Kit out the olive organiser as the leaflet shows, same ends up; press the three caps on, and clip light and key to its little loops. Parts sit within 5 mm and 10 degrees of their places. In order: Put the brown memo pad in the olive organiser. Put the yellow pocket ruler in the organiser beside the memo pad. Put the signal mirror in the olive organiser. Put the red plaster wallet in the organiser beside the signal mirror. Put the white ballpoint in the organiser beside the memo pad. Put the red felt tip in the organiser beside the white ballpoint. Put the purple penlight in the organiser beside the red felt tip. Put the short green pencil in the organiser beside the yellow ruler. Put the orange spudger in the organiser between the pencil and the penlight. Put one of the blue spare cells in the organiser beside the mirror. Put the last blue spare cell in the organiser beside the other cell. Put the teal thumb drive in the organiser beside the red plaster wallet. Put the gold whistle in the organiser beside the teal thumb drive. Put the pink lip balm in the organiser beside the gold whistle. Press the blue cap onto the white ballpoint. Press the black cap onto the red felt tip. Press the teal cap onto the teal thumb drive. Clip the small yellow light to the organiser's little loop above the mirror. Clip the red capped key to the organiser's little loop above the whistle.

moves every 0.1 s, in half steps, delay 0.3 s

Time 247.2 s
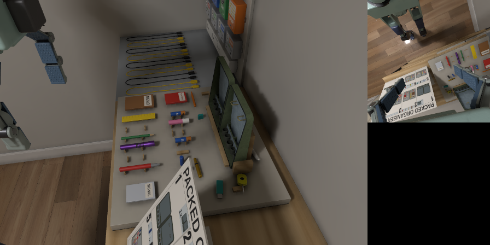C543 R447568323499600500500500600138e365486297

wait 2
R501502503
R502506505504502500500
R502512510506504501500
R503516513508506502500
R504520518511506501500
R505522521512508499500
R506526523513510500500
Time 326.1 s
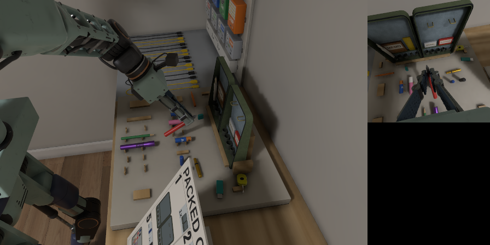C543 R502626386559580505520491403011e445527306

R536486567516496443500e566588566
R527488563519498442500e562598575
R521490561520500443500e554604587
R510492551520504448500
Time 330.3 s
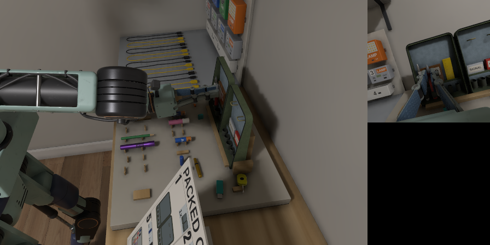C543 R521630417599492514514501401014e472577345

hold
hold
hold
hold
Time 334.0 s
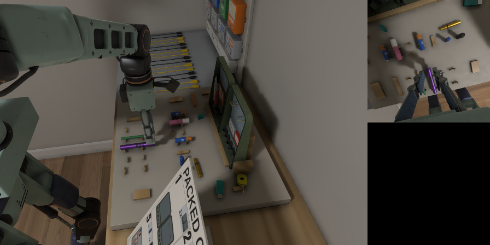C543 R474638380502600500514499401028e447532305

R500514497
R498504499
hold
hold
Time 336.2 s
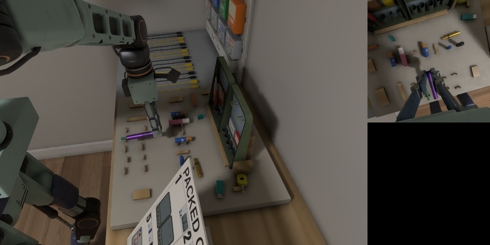C543 R481634384516599497512495401015e448528309

R556464542506496443500e507484549
R555464543506496443500e522502549
R555466541507496444500e533520547
R555468541507496444500e543536550
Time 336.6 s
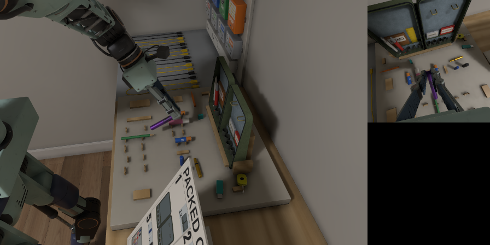C543 R495625394559581499510491401015e447518323

R551472538509494445500
R548478536512494445500
R543486530513494443500
R537494524513496446500
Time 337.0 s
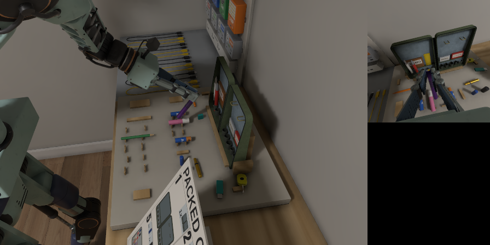C543 R506618403586551505510493401015e455524334

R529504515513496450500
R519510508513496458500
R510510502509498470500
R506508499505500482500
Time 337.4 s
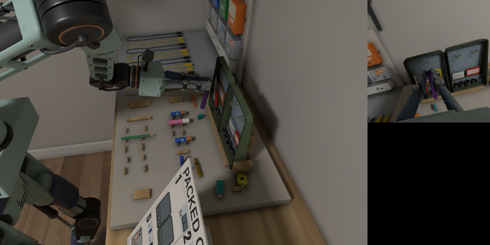C543 R514616408598517512512499401015e463537343

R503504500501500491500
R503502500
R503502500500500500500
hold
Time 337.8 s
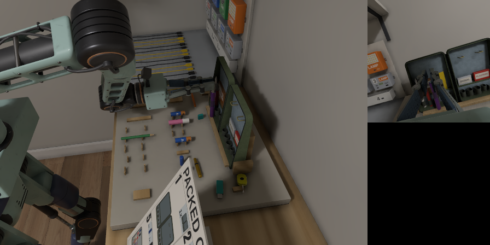C543 R516618409599496513513502401010e469551350

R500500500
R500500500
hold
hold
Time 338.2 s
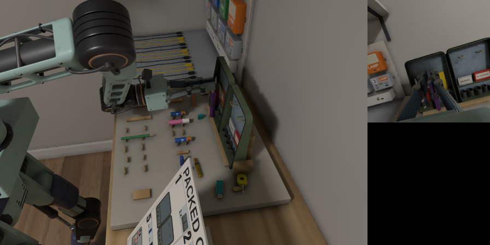C543 R517618409599496514514502401010e469552350

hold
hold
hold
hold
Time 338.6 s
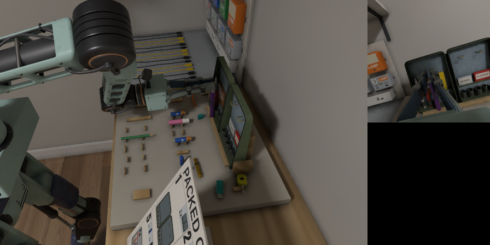C543 R517618409599496514514502401010e469552350

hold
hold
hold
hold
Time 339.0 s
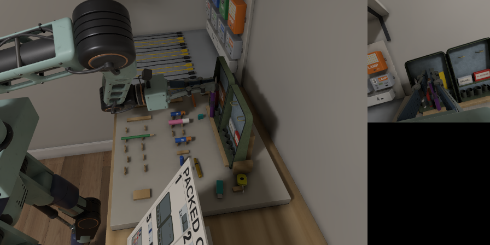C543 R517618409599496514514502401010e469552350

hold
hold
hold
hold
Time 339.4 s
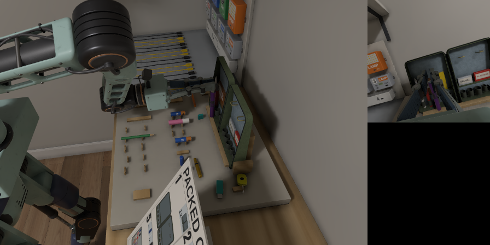C543 R517618409599496514514502401010e469552350

hold
R500500500500500500521
hold
hold
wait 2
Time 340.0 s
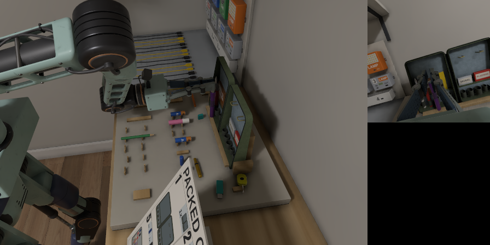C543 R517618409599496514514502401010e469552350

hold
R500504500
R502512504498500503500
R504518505494500505500
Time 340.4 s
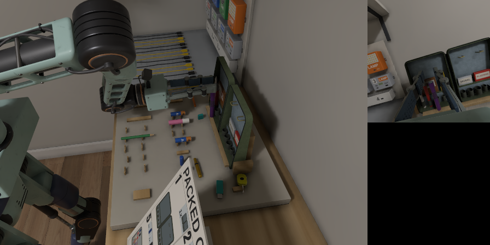C543 R517618409599496514514502401031e469552350

R502522504
R499524502499500502500
R499524502
R500524500
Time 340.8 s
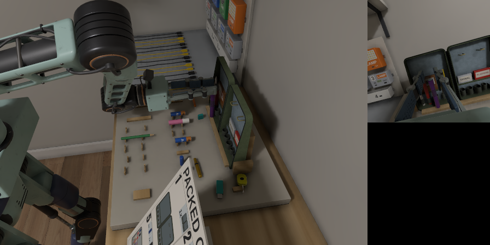C543 R517621409599498513513500401031e469553350

R500524500
R500520500
R500510500
hold
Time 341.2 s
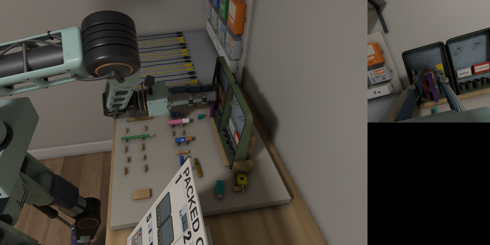C543 R517626410599499513513500401031e470557352

hold
R500500500500500500479
hold
hold
hold
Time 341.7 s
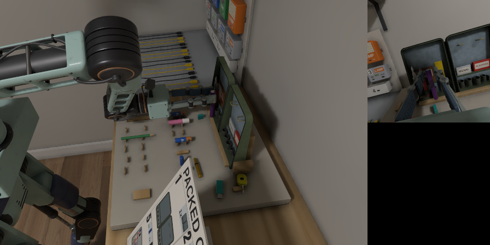C543 R517628410599499513513500401031e471559352

hold
hold
hold
hold
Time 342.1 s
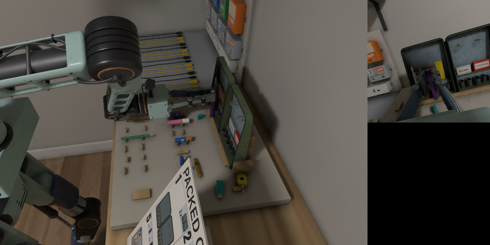C543 R517628410599499513513500401015e471559352

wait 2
R500484500
R500468500
R498462499
R498464499
R500472497503500500500
R501480496505500496500
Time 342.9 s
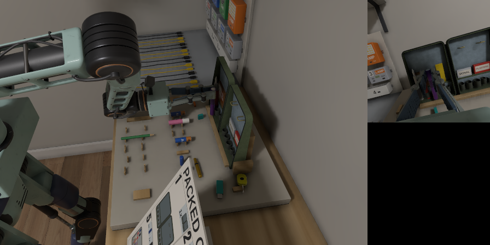C543 R517624410599499513513500401015e470555351

R501490496505500496500
hold
R500500500501500498500
hold
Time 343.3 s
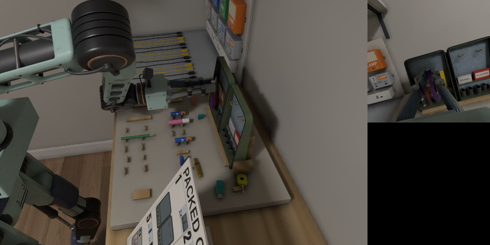C543 R517618409599498513513501401015e469552349

hold
hold
hold
R509504501
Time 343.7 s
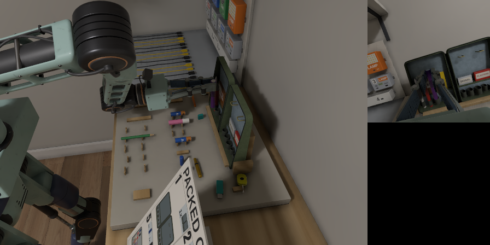C543 R517618409599496513514503401015e469552349

R517506500501500498500e500502507
R520508502
R518506503501500498500
R510506500501500498500
R503506500
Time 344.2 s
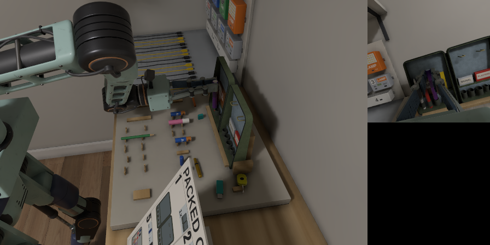C543 R519619409599495513514503401015e469553350

R500504500
R500506500
R500508500
R500510500
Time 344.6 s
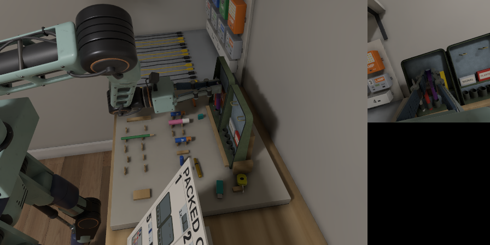C543 R521620409599495514514503401015e470554350

R500512500
R500512500499500502500
hold
R500502500
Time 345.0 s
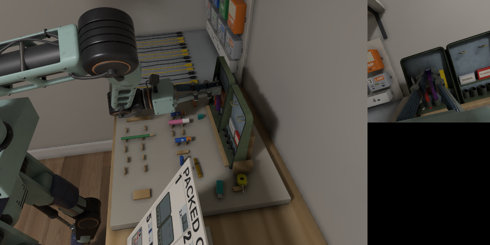C543 R521622409599494514514503401015e470556350

hold
hold
hold
R500510500
R500518500500500503500
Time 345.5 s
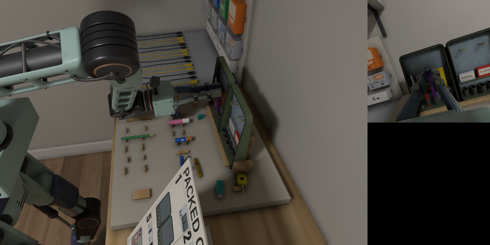C543 R521624409599495514514503401015e470557351

R500524500
R500522500
R500514500499500502500
R500504500499500502510
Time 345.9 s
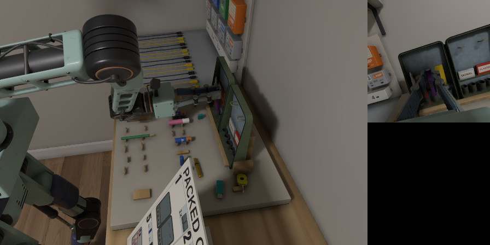C543 R521626409599496514514504401015e471558351

R498502499499500502505
R500502497
hold
hold
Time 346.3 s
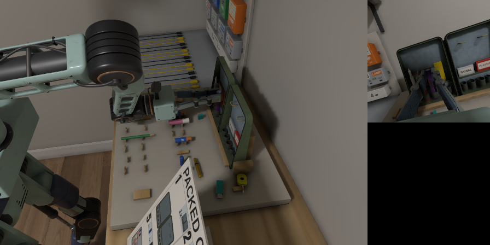C543 R521628409599497514514503401019e471561351

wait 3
R482500497
R465500495500500503500
R465502495498502513500
R471504492494502525500
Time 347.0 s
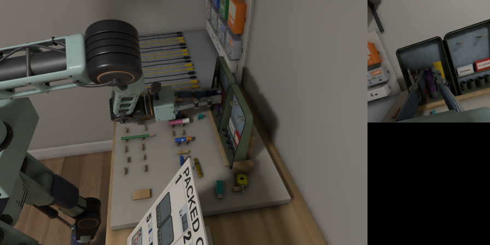C543 R521629409599497514514503401020e471561351

R473506486492502539500
R468508480492502550500e473414447
R463510479490502556500
R461512480490502556500
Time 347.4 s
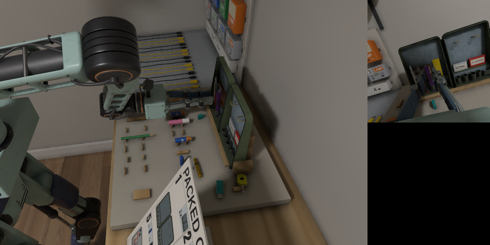C543 R513629407599511513512502401020e470553346

R460512477491502558500
R458512476493502556500
R454510478493500556500
R453510480494500557500e450442463
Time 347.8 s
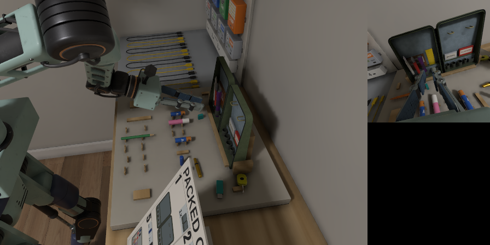C543 R505632403586550509510500401020e461534334

R451510480494500557500e459458469
R447510478494500557500e471476472
R438510476493498556500e485496470
R430510475494498554500e497514466
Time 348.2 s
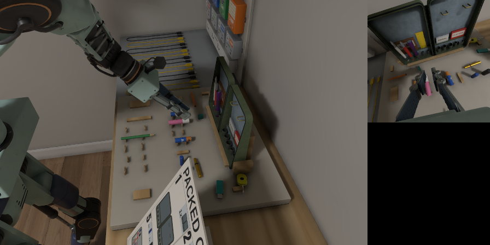C543 R495634398558582505510499401020e450521325

R424514476496498548500e505526465
R427514476496498541500e510530468
R443514480497498532500e510528478
R465514488497500522500e511522488
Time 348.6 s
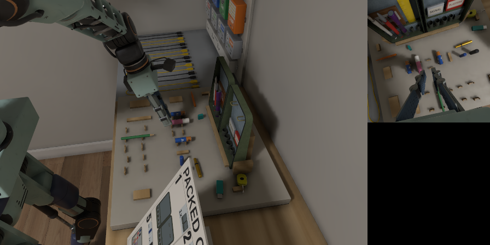C543 R483635394526597502512499401020e448521320

R482510495
R494506498499500504500
hold
hold
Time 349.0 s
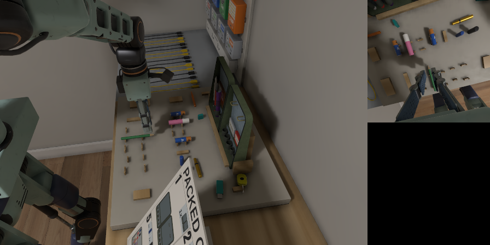C543 R471638390502600500513500401020e449526315

hold
hold
R501514498498498499500
R504528498498496499500
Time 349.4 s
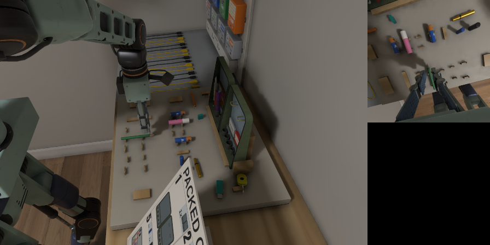C543 R470639390500600500513500401020e450527315

R501534498
R501530498
hold
R500504500
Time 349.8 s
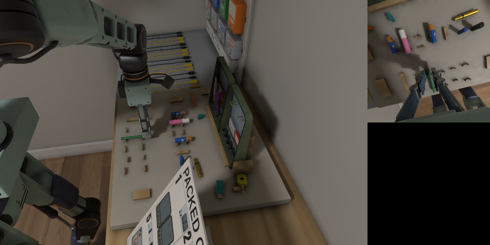C543 R470643390501600499515499401020e451528316

hold
R501500498500500500480
hold
R500500500
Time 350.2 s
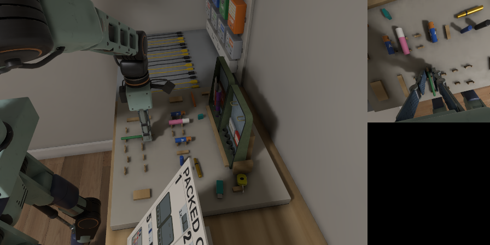C543 R470646389501600499515499401020e453530317

hold
hold
hold
hold
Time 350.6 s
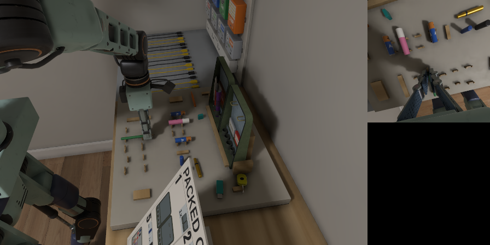C543 R470646389501600500515499401007e453530317

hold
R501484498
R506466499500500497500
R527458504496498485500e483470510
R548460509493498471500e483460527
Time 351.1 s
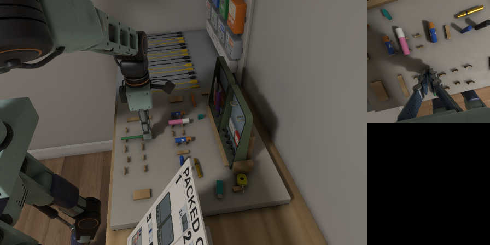C543 R470645389500600500515500401007e452529316

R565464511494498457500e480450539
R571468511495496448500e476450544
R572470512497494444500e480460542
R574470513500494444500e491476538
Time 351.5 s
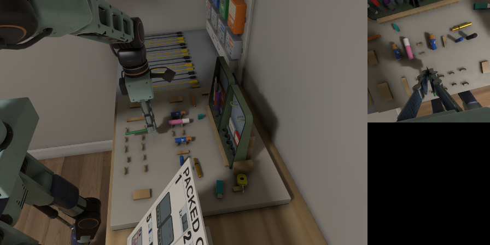C543 R476638390512599497515495401008e449524319

R574472513503492443500e507494529
R573472514505492445500e521514522
R572472516507492444500e533532516
R568474514507492444500e542550513
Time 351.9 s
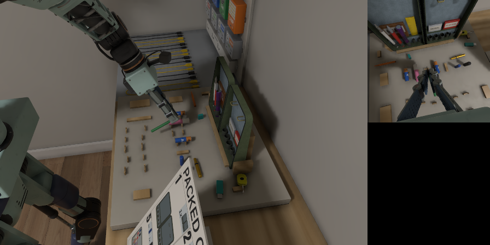C543 R492631392550587496515487402007e446515328

R561476514510492444500
R554480513512492445500
R544482511515494444500
R532486510516496445500
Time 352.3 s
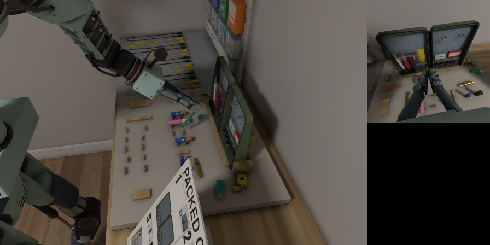C543 R508625395580560503515485402007e452521331

R519492508514496452500
R508498506514498459500
R503502502511498471500
R502504501507500480500
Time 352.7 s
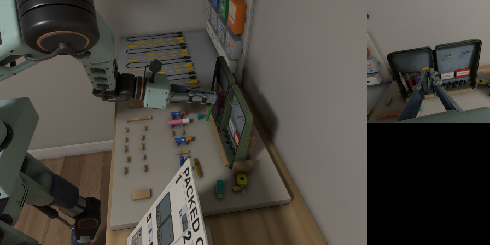C543 R517620398597522511514489402007e463538335

R503504500502500490500
hold
hold
hold
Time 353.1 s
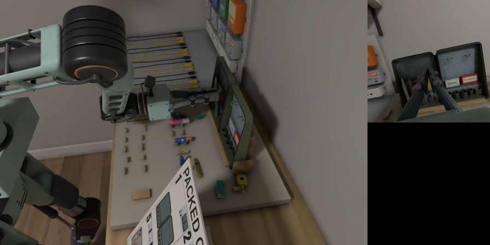C543 R519620399599498514514494401007e469552340

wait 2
R502500501
hold
R500500500
hold
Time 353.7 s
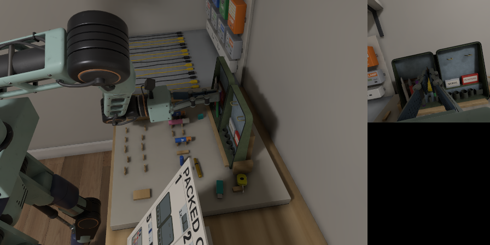C543 R519621399599496514514494401007e469553340

R501500498
R510502500
R519504501
R520508502
R519508501
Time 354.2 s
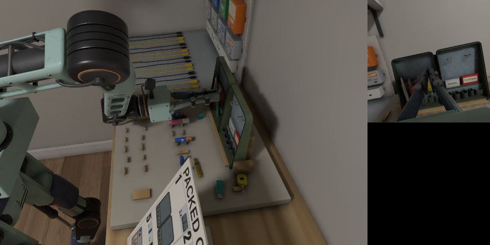C543 R520621399599496514514494401007e469553340

R512506501
R503504500
R500506500
R498506499
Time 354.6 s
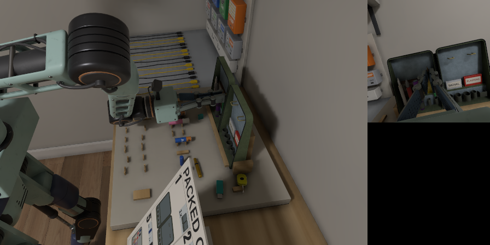C543 R524622399599497514514494401007e469554340

R498508499
R500510500
R502512501500500503500
R501512498
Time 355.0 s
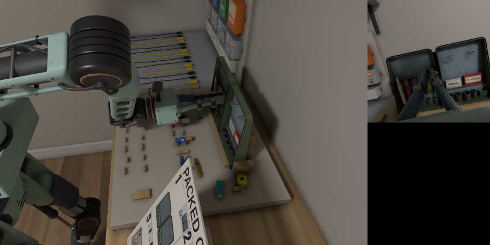C543 R524623399599496514514494401007e469555340

hold
R500502500
hold
hold
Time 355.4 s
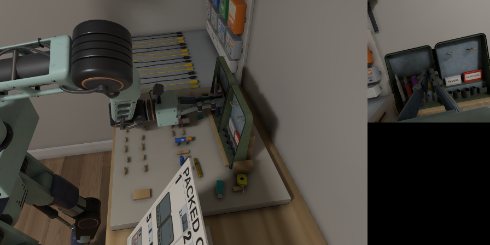C543 R524625399599498514514494401007e470556340

hold
hold
R500502500
R500510500500500503500
